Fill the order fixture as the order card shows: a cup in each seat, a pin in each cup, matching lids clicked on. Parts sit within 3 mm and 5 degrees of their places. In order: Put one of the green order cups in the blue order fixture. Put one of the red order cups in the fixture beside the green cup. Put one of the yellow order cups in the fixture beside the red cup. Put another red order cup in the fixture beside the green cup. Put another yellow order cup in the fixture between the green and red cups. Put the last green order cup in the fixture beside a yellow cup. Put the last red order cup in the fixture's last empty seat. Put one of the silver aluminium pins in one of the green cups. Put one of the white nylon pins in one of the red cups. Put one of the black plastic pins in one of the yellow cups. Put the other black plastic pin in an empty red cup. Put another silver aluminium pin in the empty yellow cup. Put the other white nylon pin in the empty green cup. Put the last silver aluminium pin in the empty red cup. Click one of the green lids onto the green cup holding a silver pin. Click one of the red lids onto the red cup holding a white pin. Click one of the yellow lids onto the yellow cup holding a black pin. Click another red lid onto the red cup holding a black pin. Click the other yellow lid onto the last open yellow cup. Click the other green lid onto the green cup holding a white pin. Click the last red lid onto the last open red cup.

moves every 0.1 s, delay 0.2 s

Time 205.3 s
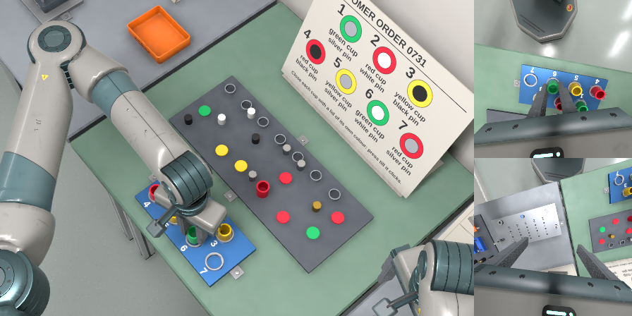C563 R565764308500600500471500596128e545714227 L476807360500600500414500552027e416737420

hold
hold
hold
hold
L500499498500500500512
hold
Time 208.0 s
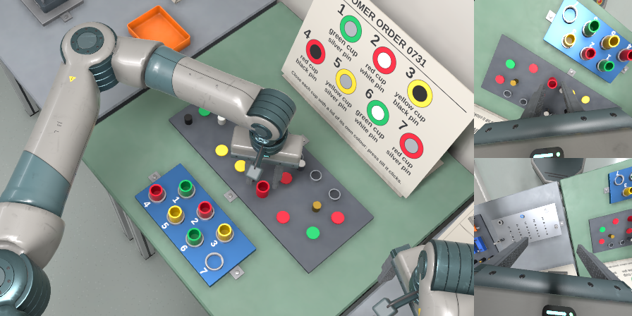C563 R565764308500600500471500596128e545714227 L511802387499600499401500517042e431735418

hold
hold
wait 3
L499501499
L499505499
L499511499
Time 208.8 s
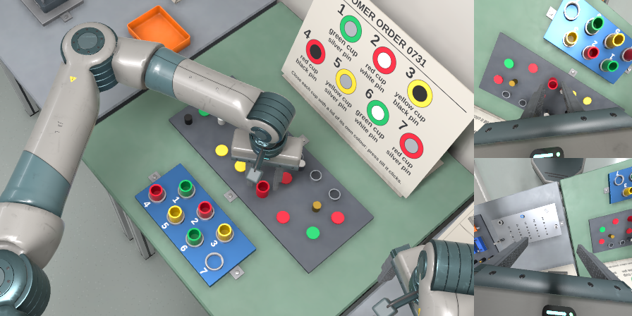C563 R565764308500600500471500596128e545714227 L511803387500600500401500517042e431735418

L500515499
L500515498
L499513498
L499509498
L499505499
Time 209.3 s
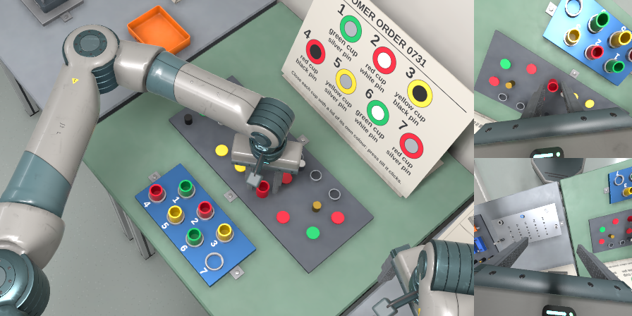C563 R565764308500600500471500596128e545714227 L511808387500600500401500517042e431737418

hold
hold
hold
L499499499500500500477
hold
hold
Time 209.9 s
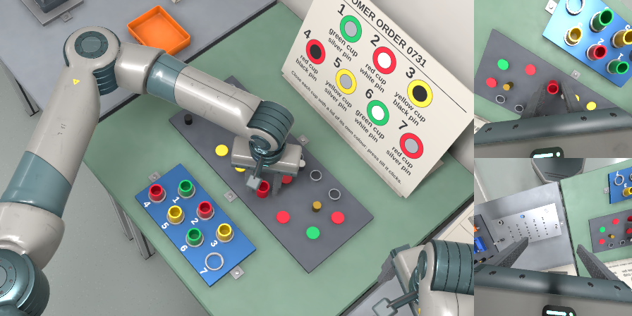C563 R565764308500600500471500596128e545714227 L511810387500600500401500517042e431738418

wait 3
L500492498
L499483497
L494470489
L487462479
L476466463e497486500
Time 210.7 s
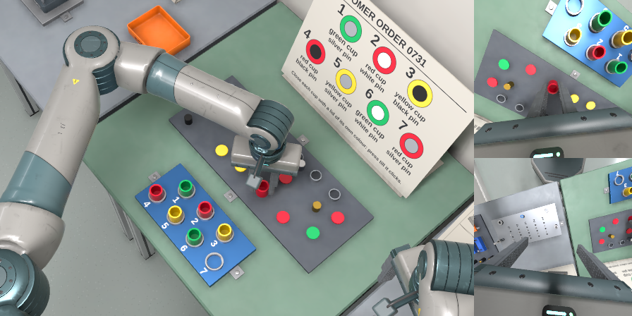C563 R565764308500600500471500596128e545714227 L511809387500600500401500517027e431737418

L467476450
L462487441
L459494437500500501490
L459499436
L461503439
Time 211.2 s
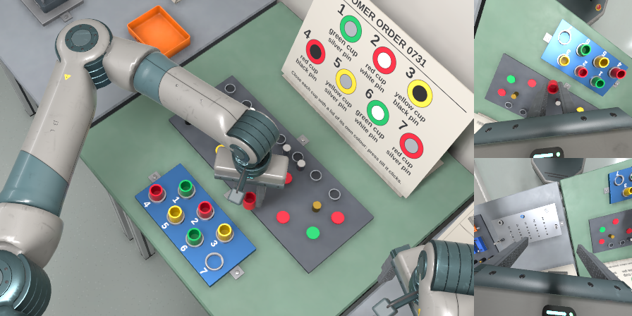C563 R565764308500600500471500596128e545714227 L502798373501600501401501517027e430733418

L467510448
L474516460
L483518474
L490516485
L495510493
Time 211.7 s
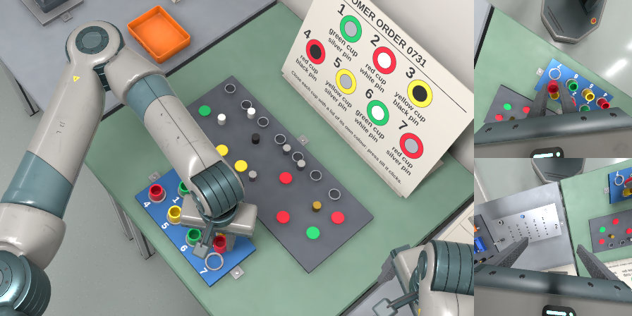C563 R565764308500600500471500596128e545714228 L488800351500600501401500517027e435733417

hold
L499501498
hold
hold
hold
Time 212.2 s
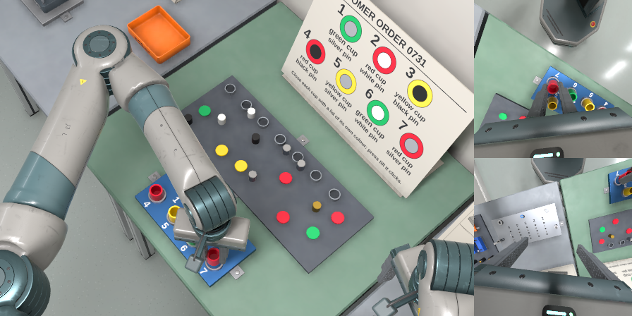C563 R565764308500600500471500596128e545714228 L486804348500600500401500517027e436736416

hold
L500502499
L500505499e501501500
L500510499e501502500
L499512499
L499511499
L499508499
hold
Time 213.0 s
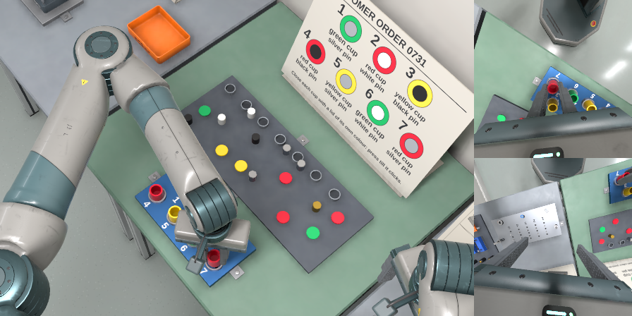C563 R565764308500600500471500596128e545714227 L486807348500600500401500517027e437736416

hold
L500500498
hold
hold
hold
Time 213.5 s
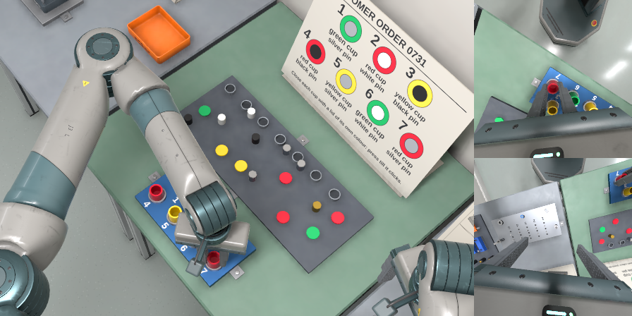C563 R565764308500600500471500596128e545714227 L486810348500600500401500517027e437737416

L499500499500500500512
hold
hold
hold
L500497499
L500493499
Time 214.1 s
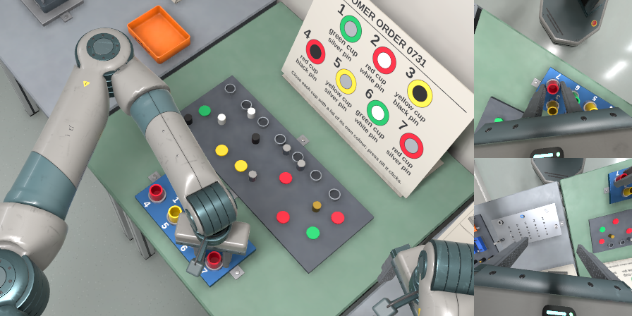C563 R565764308500600500471500596128e545714227 L486810348500600500401500517039e437737416

L500486500
L501474503
L503463509500500500493
L509460522
L515464537
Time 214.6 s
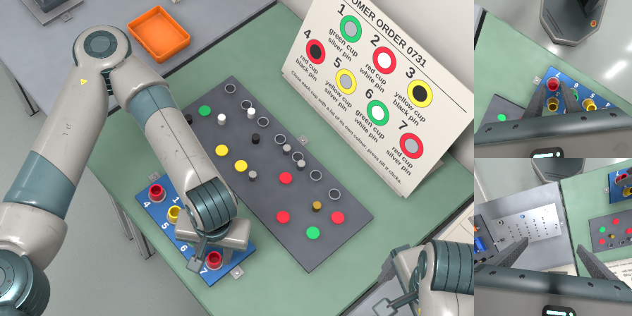C563 R565764308500600500471500596128e545714227 L486805349500600500401500517039e436736416

L520476549
L523487557
L524494560
L525497562
L525499562e489500502
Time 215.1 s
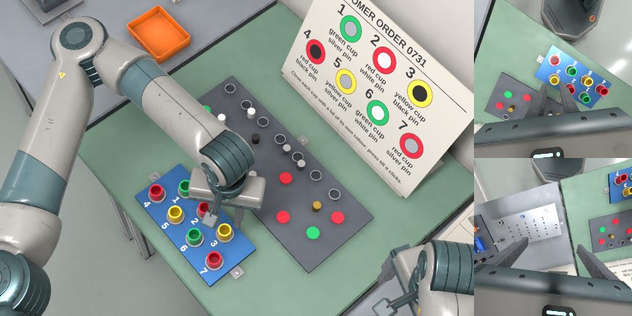C563 R565764308500600500471500596128e545714227 L493794365500600499401500517032e428732418

L525501562
L522509556
L519517547
L512525531
L507529516
